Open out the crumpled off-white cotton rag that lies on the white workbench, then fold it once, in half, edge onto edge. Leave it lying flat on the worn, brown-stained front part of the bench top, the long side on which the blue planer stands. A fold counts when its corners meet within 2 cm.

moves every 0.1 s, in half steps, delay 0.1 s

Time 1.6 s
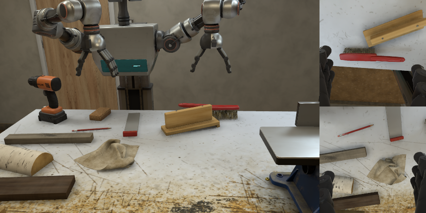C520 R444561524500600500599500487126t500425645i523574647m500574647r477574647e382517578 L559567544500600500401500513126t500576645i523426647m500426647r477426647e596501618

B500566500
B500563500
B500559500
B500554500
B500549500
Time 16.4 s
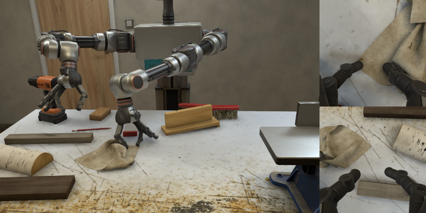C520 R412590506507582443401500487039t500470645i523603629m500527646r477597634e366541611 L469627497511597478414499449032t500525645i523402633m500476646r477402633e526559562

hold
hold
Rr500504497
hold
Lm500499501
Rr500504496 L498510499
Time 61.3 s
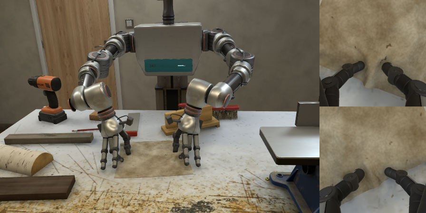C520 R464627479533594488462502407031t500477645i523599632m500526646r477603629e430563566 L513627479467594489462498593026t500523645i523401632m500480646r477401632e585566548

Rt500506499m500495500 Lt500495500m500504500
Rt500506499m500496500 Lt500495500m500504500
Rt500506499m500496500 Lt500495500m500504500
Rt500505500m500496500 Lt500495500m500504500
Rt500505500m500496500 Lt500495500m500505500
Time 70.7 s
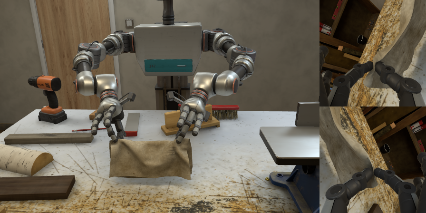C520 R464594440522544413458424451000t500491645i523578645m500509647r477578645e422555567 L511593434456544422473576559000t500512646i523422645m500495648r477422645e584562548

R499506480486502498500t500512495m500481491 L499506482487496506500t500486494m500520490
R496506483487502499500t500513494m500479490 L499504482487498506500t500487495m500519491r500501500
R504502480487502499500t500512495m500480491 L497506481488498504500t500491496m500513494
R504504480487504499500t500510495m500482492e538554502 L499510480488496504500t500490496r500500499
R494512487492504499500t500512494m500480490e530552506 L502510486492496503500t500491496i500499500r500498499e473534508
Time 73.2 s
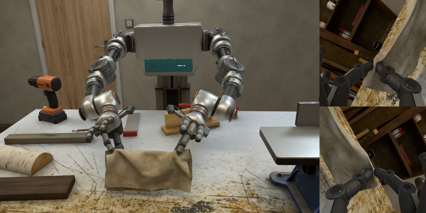C520 R463596432519527406455417467000t500491645i523580644m500509647r477580644e433573567 L510596426458527414465583543000t500512646i523420644m500495648r477420644e573574550

hold
hold
hold
hold
hold
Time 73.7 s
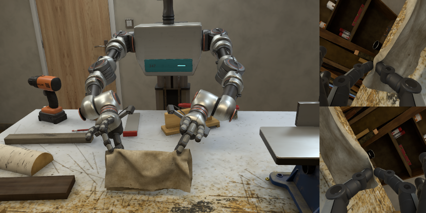C520 R463596432519528406455417467000t500491645i523580644m500509647r477580644e433573567 L510596426458527414465583543000t500512646i523420644m500495648r477420644e573574550

hold
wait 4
R499504502 L500504500
R499510502 L499510502502500501500
R500520506504498500500 L500522506507502499500
R505528515511496500500 L500532515512502496500
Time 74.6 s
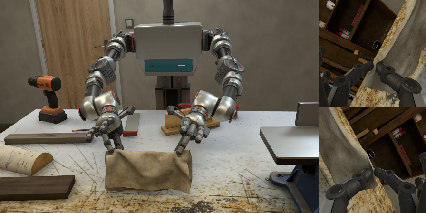C520 R463597432519527406455417467000t500491645i523580644m500509647r477580644e433573567 L510597426458528414465583544000t500512646i523420644m500495648r477420644e573575550

R505528530521496502500 L501530530519504495500e540472492
R506526545531496504500m500487495 L506526543527506491500t500490496m500514493e551460490
R503528553535496503500t500509496i500499501m500485493r500499501 L510528551533506487500t500489495i500501501m500516492r500501500e545470496
R504530553535494503500t500510495i500498501m500483492 L509530553533504487500t500487495m500518491
R505534547533494503500t500511495m500482491r500498501 L507536548532504489500t500486494i500502501m500519490r500502500
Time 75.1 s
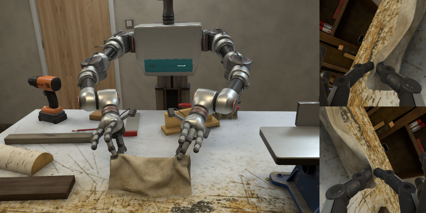C520 R464606441521547414458425449000t500491645i523580644m500509647r477580644e423568568 L511606435457547423472575561000t500512646i523420644m500495648r477420644e582569549

R506540543532494502500t500513494m500480490 L506540543532506491500t500485494m500521489
R507544542532494500500t500514493i500499500m500478489 L505542541530506490500t500484493m500523488
R506544539532494500500 L504544538529506492500
R505544530529494499500t500512495m500481491r500499500 L503542531528506494500
R504542523524496499500t500508496i500499500m500487494 L504540523525504493500t500486494m500520490r500500501
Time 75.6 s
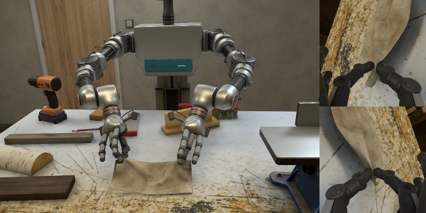C520 R466618455525572435462445425000t500491645i523578645m500509647r477578645e421568569 L513618449459572443482554582000t500512646i523422645m500495648r477422645e584569549

R500530515517498500500t500507497i500501500m500489495r500501500 L503530514517504494500t500490496i500501500m500515493
R501514509511498500500 L501516509510502497500t500491496i500499500m500513494
Ri500502499r500502499 L500506504r500499500
Li500498499r500499499
R500500500i500501499r500501499 Lr500498499
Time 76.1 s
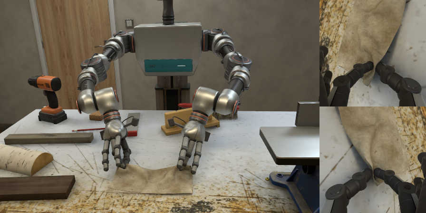C520 R466624458526579444463455419000t500491645i523579645m500509647r477579645e424569568 L514624452461579453485545588000t500512646i523421645m500495648r477422645e581570549

Li500499499
Ri500501500
hold
hold
R499498502
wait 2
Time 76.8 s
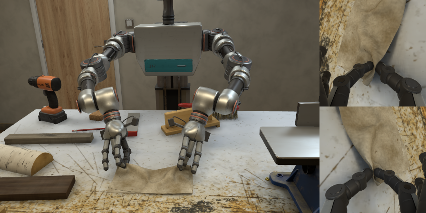C520 R466624458526579444463455419000t500491645i523580644m500509647r477580644e424569568 L514624452461579453485546588000t500512646i523420644m500495648r477420644e581570549

hold
Rt500506498i500502499m500490496r500503499 Lt500492497i500497499m500511495r500498499
Rt500500499i500511494m500497498r500510495 Lt500498498i500489494m500502497r500489494
Rt500494499i500516490m500504499r500518489 Lt500504499i500485491m500493499r500485491
Rt500492499i500516489m500507499r500516489 Lt500506499i500483489m500490499r500487491
Rt500491500i500513490m500508500r500513491 Lt500507500i500486490m500489500r500489492
Rt500494500i500509493m500505500r500508493 Lt500504500m500493500r500490492
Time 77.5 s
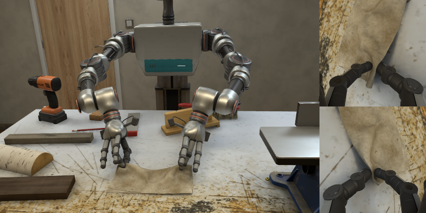C520 R466624458526579444463455419009t500486644i523596635m500513646r477596634e423569568 L514624452461579453485546588009t500515645i523404634m500488647r477406636e581570549

Rt500497500r500505496 Lm500497500
hold
R500496500 L500496500i500499499
R499490502501502498500 L502490501501498503500
R496478505500508494500 L506480502503492508500
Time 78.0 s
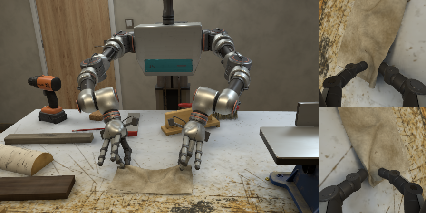C520 R466623458526579444463455419016t500482644i523603629m500516646r477603629e423569568 L514624452461579453485546588016t500518645i523398630m500484647r477398629e581570549

R493462508503514488500 L509464506506486511500
R494458509503524482500 L508458507509476516500
R497468507504534478500 L504466506509466521500
R498478506504538478500 L502478505509462521500
R503484503503540475500 L501484503509460521500
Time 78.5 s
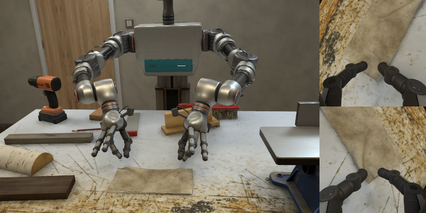C520 R465615460526576441443462427016t500482644i523603629m500516646r477603629e416565570 L515615453460577450464537585016t500518645i523397629m500484647r477398629e588566549

R503488503503544475500 L499486502511456522500
R501486503505544476500 L499486504511456522500
R501486503504542478500 L499486504509458521500
R503488503504538480500 L499488504510462519500
R503490503504530484500 L499492504507470514500
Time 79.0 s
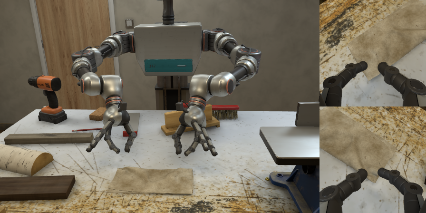C520 R465611460517574435412481456016t500482644i523603629m500516646r477603629e414560570 L515611454467574441427519565016t500518645i523397629m500484647r477398629e591561548

R502496501502518490500 L499494502505482509500
R500498500501508496500 L500496500502492505500
hold
hold
hold
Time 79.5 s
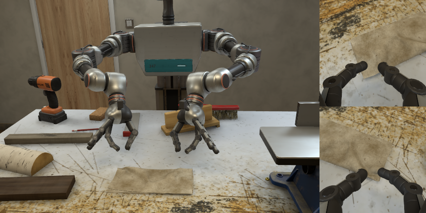C520 R465609461513574434405489470016t500482644i523603629m500516646r477603629e414558570 L515610454470574439416510554016t500518645i523397629m500484647r477398629e591559548

R503506499498502499500 L498506499
R503514497 L496514499498498499500
R509530493497504501500 L493532495496494499500
R513546488497508503500 L490546492496492499500
R516556487497510503500 L487556490496492499500
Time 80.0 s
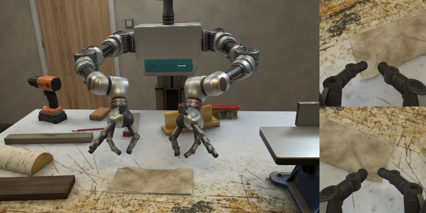C520 R467616459510573432404488473016t500482644i523603629m500516646r477603629e418561569 L514616453473573437414512550016t500518645i523397629m500484647r477398629e587562548

R516556487495508502500 L488558491496492499500
R513546490495506502500 L492546493496494499500
R507532494 L495532496496496500500
R501518492496500500500 L496518494495498502500
R497512486494500500500 L500510485493500501500
